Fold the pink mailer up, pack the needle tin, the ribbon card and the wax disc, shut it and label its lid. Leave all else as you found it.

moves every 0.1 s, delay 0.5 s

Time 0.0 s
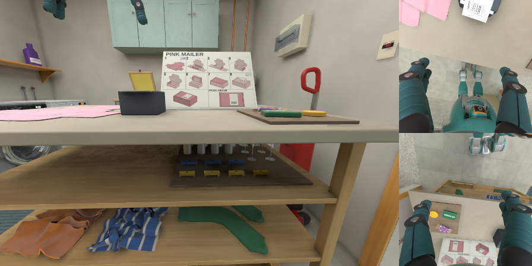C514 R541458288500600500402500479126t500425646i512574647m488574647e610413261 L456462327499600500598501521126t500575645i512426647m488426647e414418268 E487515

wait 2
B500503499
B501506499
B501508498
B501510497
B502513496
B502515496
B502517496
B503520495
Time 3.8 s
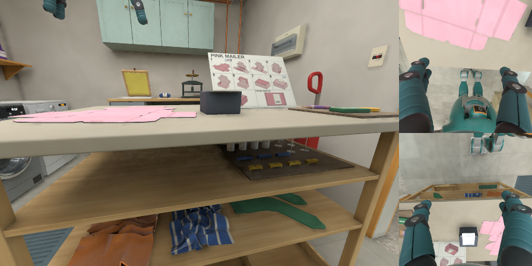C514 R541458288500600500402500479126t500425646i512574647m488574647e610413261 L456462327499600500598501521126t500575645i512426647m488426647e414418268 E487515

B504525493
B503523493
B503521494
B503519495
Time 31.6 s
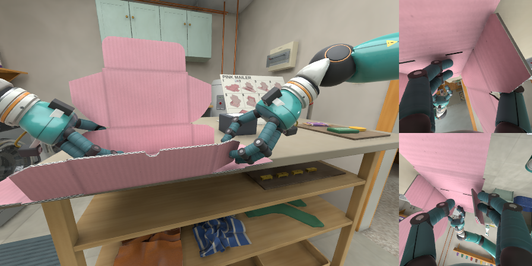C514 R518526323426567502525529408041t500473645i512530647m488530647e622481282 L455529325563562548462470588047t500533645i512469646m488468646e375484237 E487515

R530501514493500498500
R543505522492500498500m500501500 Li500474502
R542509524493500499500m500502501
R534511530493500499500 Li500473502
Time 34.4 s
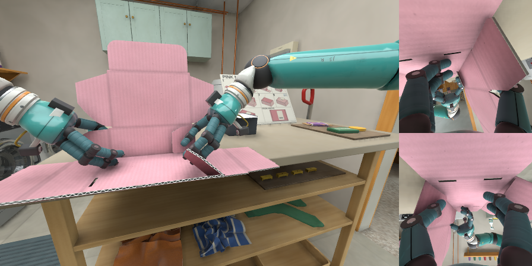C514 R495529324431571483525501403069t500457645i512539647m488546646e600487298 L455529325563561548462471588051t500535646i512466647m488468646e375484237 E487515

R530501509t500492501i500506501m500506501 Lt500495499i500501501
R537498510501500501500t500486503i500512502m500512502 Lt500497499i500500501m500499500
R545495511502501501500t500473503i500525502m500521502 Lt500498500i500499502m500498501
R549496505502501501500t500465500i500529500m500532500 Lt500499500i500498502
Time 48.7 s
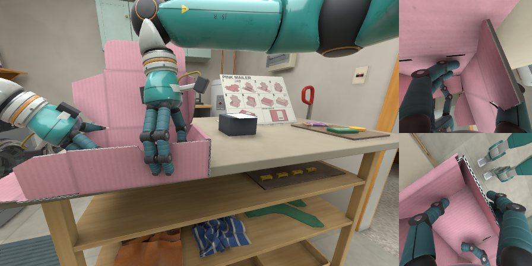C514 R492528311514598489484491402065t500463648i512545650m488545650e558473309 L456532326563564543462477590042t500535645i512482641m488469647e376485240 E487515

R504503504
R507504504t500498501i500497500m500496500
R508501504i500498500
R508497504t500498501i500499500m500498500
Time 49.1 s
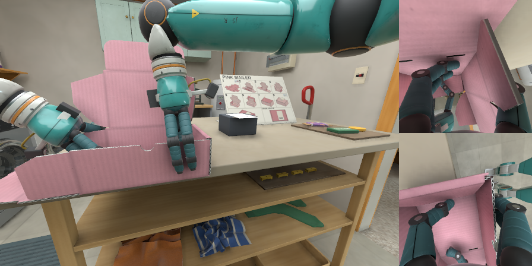C514 R496529314515599496520493402044t500473644i512533646m488535647e562473309 L456532326563564544462477590042t500535645i512483641m488469647e376485240 E487515

R509495504t500498501
R508493504t500499500i500499500m500498500
R506492504t500474500i500523500m500522500
R503493503e503489500
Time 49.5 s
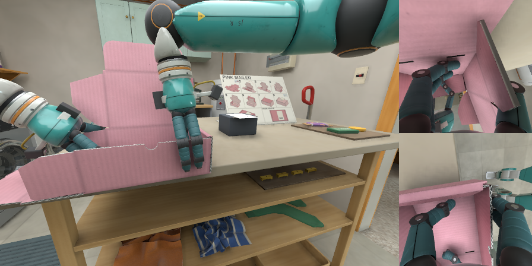C514 R498530315515599496522493403043t500472644i512532646m488533647e564473309 L456532326563564544462477590042t500534645i512483641m488469647e377485240 E487515

R502496503t500493501i500501500m500500499
Rt500499499i500497499m500497499
Rt500493500i500503500m500503500
Rt500486499i500513500m500514500
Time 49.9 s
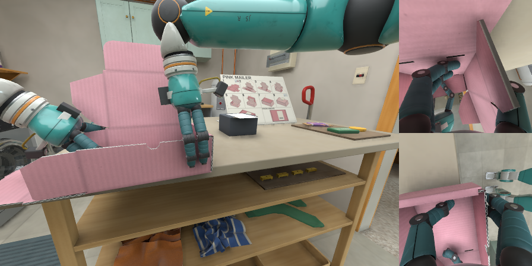C514 R500527315514599496523493403044t500470645i512531646m488532647e566472309 L456532326563564544462477589042t500534645i512483641m488469647e377485240 E487515

Rt500483499m500512500
Rt500483498
R499501502500500500500t500486498 L499501502500500500500
Rt500489498
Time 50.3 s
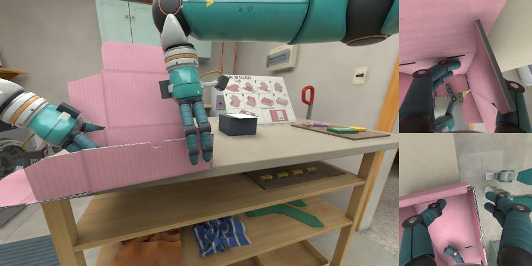C514 R501525316515599496522493403069t500455646i512541647m488541647e566469309 L456532326564564543462477590041t500534645i512484641m488469647e377485240 E487515

Lt500498500i500487504
Rt500498500
Rt500501500
Rt500502501 Lt500500501i500492502
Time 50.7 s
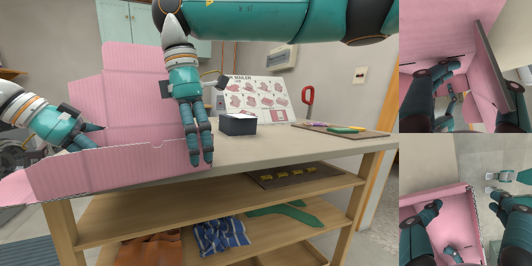C514 R501525315515599496523493403093t500444645i512554647m488554647e566469309 L456532326563564543462477590041t500534645i512483641m488469647e377485240 E487514

Rt500504501 Lt500501500i500491502
Rt500505501 Li500489502
Rt500506501 Li500488503
R502502500499501500500t500506501 L497515496498500502500i500487503
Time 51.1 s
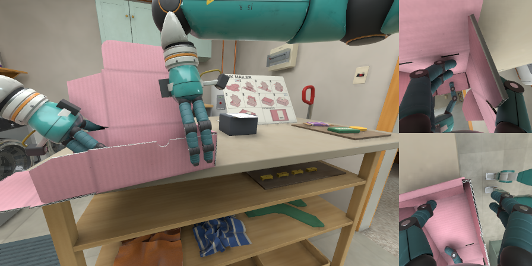C514 R501525315515599497523493403102t500436644i512554647m488554647e567469309 L456530326564563544462477589044t500533645i512475645m488469647e377485239 E487515

R503503500499502499500t500505501 L495527492497501503500i500485503
R502503500500502499500t500504501 L494531492i500484503
Rt500503500 L492530494496500504500i500479505
R499502502t500503500 Li500475506
Li500472506
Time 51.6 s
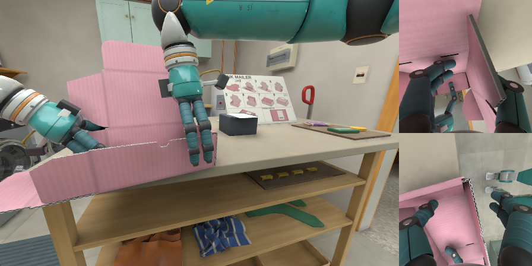C514 R501525315515599497523493403097t500441645i512554647m488554647e567469309 L456530327564563544462476589045t500533645i512475645m488469647e377485239 E487515

Li500469506
R498505501 Lt500499500i500467506
R497511499t500500501 L490527495i500464506
R497515498t500499500 Li500461505
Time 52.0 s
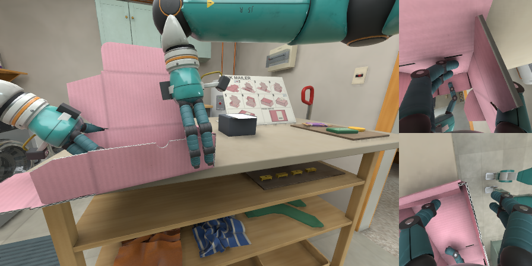C514 R501526315515599496521493402093t500445646i512554647m488554647e566470309 L456532326564563543462477590042t500534645i512480642m488469647e376486240 E487515

R496515499 Li500461505
R499510501 Li500460504
R504504503t500499500 L492528494i500459503
R508500505t500498500 Li500459502
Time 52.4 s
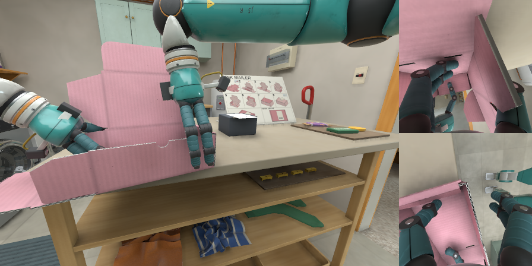C514 R501527315515599496521493402091t500446646i512555647m488554647e566471309 L456531326564563543462477590042t500533645i512479643m488469647e376486240 E487515

R510499506 L492529493497501504500i500458502
R511499506500502499500 L491529492i500457501
R511498505 L491529492i500456501
R510497504 L490529492i500455500
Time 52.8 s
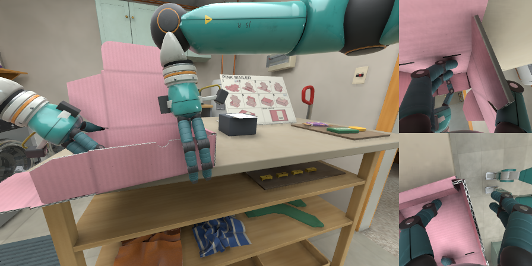C514 R501532314515599496521493403092t500445646i512555647m488554647e567473309 L456531326564563544461477589043t500533645i512477644m488469647e376485240 E487515

R507497504 L490529491i500455500
R507498504t500499499 Li500454499
R506498504
Rt500500499 Li500454499
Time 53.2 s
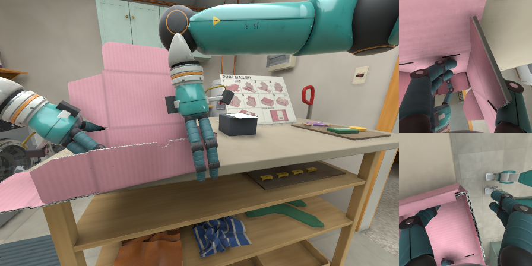C514 R504532315515599496522493403093t500444646i512555647m488554647e570473308 L456531326564563544461477589043t500533645i512476644m488469647e376486239 E487515

hold
hold
R502498503t500501500 L493529490i500454498
R497497502t500503501i500499500m500499500 L493527490i500453498
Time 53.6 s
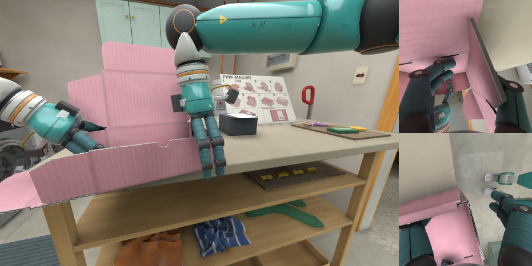C514 R506532315514599495524492403094t500443645i512555647m488554647e572472308 L456530326564562544461477589045t500533645i512474644m488469647e376485239 E487515

R496494504504501501500t500506501i500496500m500496500 L494527492
R497491508508496503500 L495527493
R498491510510492504500i500496500m500496500 L496526493499499506500i500453498
R499491510510491505500i500496500m500495500 L496526491503497507500
R500492510510490505500t500501500i500496500 L496526490505496508500
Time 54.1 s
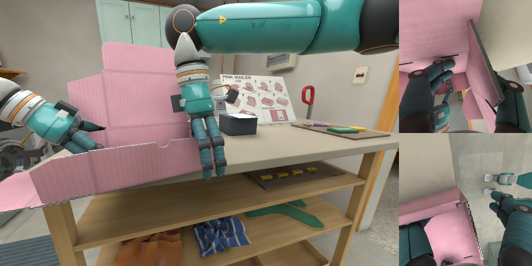C514 R505531315515599496523492403092t500445645i512554647m488554647e570472308 L455530326564563544461477589045t500533645i512473644m488469647e376485239 E487515

R500492511510490505500t500502500 L496526490505495508500
R499494508506494503500t500501500i500500499m500500499 L495526491502496507500
R499498504502498501500t500504500i500496500m500496500 L495526492
Rt500502500i500499500m500499500 Lt500500501
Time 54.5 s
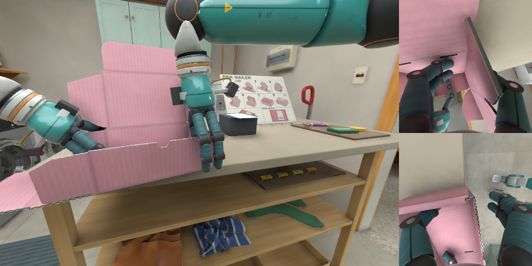C514 R504527318509599510533506406084t500449646i512550647m488550647e574469308 L455530327561563549459472587046t500533645i512471644m488469647e376484238 E487515

Rt500505499i500495500m500496500
Rt500500499i500501500m500501500
Lt500501500
Rt500498500
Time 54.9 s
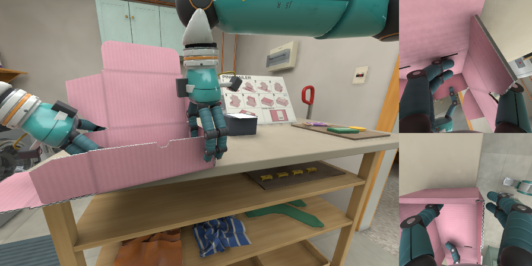C514 R504525321502598520541517411080t500450646i512547646m488547646e578468307 L455530326556561556456464582046t500533645i512472644m488469647e375483236 E487515

R500501500
Rm500501500
hold
Lt500499499
hold
R499495501497500499500t500501500i500499500m500499500
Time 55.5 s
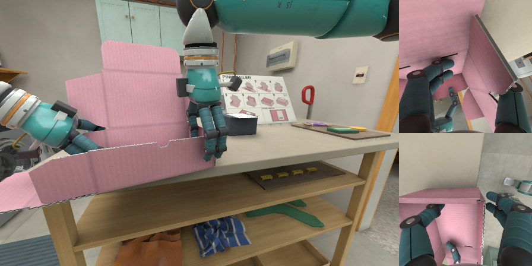C514 R504525321502598520541517410077t500452645i512547647m488546647e578468307 L455530326556561556456464582047t500534646i512472644m488469647e375483236 E487515

R498477502487501495500t500507500i500495500m500495500 L495525493
R498464502479501492500t500504500i500496500m500496500 L495524494
R500469503481501493500t500508500i500494500m500494500e480478501 L495524495
R503482504487500495500t500500501i500499500m500499500e487481500 L495524495498500504500
R505493505494500497500t500499500e497489499 L495524495t500500501
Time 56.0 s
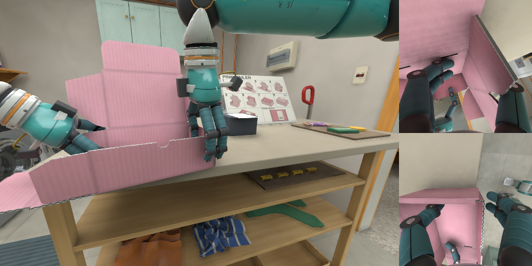C514 R505524321503598518541515410078t500452645i512547647m488547647e578467307 L455530326556561556456464582046t500533645i512472644m488469647e375483236 E487515

R505503504498500499500
R503510503m500501500
R501515502
R499514501
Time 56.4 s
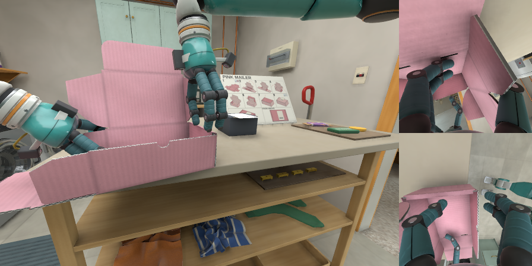C514 R505511322513599492540488409066t500458645i512542647m488542647e570459308 L455530326556561556456464582046t500533645i512471644m488469647e375483236 E487514

R499516500 Li500455498
R500515500t500498501 Lt500501500
Rt500497502
R501514500t500496502
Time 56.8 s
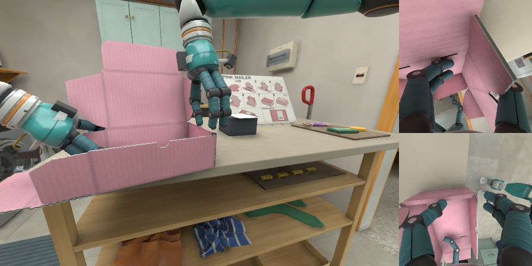C514 R507513323513599491540486409068t500457645i512542647m488542646e571460308 L455530326556561556456464582046t500533646i512471645m488469647e375483236 E487515

hold
Rt500495502 Lt500500499
Rt500494502
R501513498495501498500 L495524496496501504500
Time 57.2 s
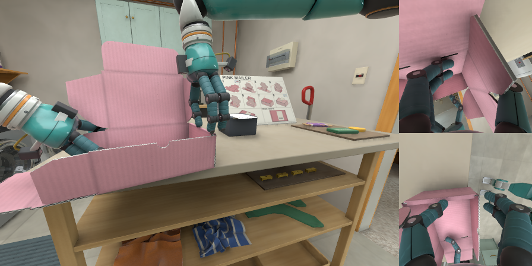C514 R506514323512599494540490409067t500459644i512542647m488542646e572460308 L455530326556561557456464582046t500533646i512472644m488469647e375483237 E487515

R501512494495504498500t500493502 L495524497496502504500
R501511490495506498500t500494502 L495525497495503503500i500455498
R500511488495506498500t500496502 L495525497495504503500
R500512488495506498500t500500501 L495525498495504503500e502502504
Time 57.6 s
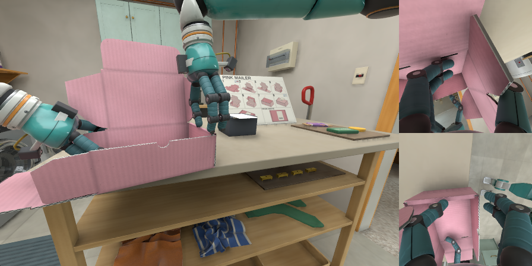C514 R507514323512599495540490409067t500459645i512542647m488542646e572460308 L455530326556561557456464582046t500533645i512472644m488469647e375483237 E487515

R499512487495506498500t500505501 L495525498495504504500t500500501
R499512487494506498500t500511501 L496525497495504504500i500456498
R500511491t500516502 Li500457498
R501507495t500520502
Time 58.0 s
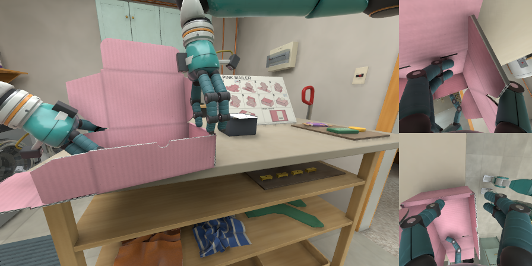C514 R507514320511599494533490406078t500448646i512542647m488542646e573460308 L455530326559561553459466585046t500533645i512471644m488469647e375483238 E487515

R501498497t500523501 Li500458499
R501491498t500522500
R499490501t500504499 Li500459499
Rt500495499 L496525495
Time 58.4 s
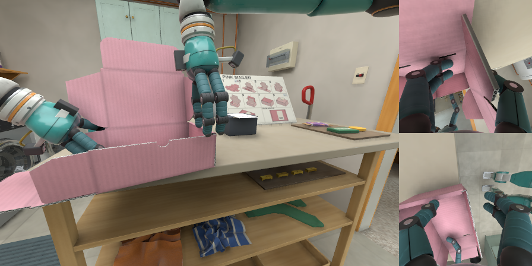C514 R506514316510599493525491404084t500441645i512542647m488542646e574460308 L455530327561562549462469587047t500533646i512470644m488469647e376482239 E487515

Li500460499
Rt500495500 Lt500500499
hold
Li500461500
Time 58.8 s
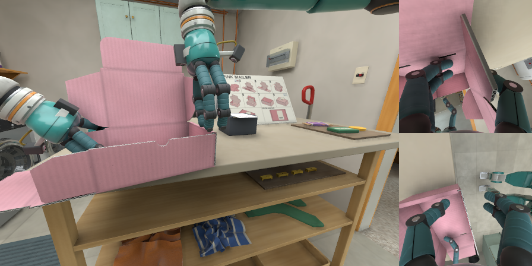C514 R507511315512599489525486404062t500464646i512542647m488542646e573458308 L455530327561563549462469587047t500533646i512470644m488469647e376482239 E487515

R499502502
hold
Li500462500
hold
Lt500500501
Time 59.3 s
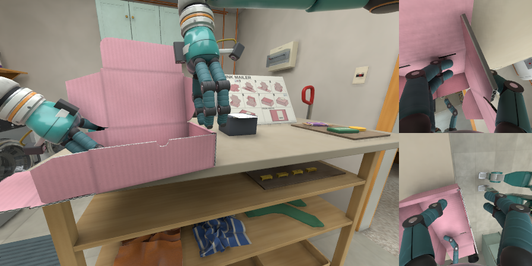C514 R507511315512599488525486404069t500456646i512542647m488542646e573458308 L455530327561563549462469587047t500533645i512470644m488469647e376482239 E487515

R500501502t500501500i500498500m500498500 Li500463501
R508498512498500508500t500505500i500495500m500495500
R518493526495500520500 Li500464501
R525490534492499526500t500505500i500495500m500495500
R526490536492499527500t500502500i500498500m500498500
R517490538492499528500t500507499i500495500m500495500 Li500464501
R506491539493499528500t500502500i500499500m500499500
R493492538493500527500 Li500465502
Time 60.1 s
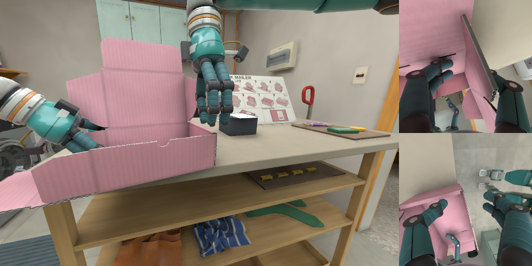C514 R510509320498599485527486405063t500459646i512539647m488539647e582460306 L455530327561563549462469587047t500533646i512470644m488469647e376482239 E487515

R483494537492500527500
R478496535492499527500t500499500
R477497533493499526500 Lt500500499
R475498521495500519500
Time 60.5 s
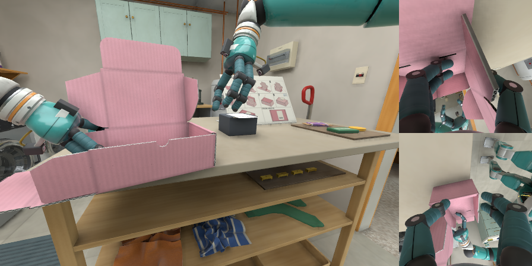C514 R517504335458587473535488407054t500465645i512535647m488535647e595467302 L455530327561563549462469587047t500533646i512470644m488469647e376482239 E487515

R470500502498501508500
R469501492500501502500t500505500i500495500m500495500
R475501491
R481502494t500505500i500495500
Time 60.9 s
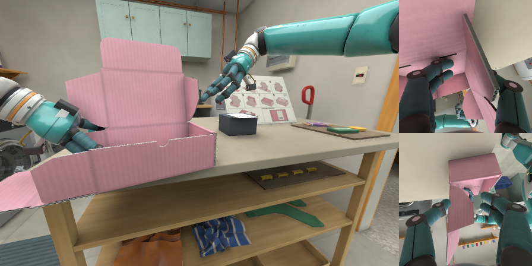C514 R507500350428559463540492409056t500463646i512536647m488536647e583476306 L455530327561563549462469587046t500533646i512471645m488469647e376482239 E487515

R483502496t500505500i500495500m500495500
R484502497t500505500i500495500m500495500
R486502498t500505500i500495500m500501500 Lt500500501
R488502500t500505500i500495500m500502500
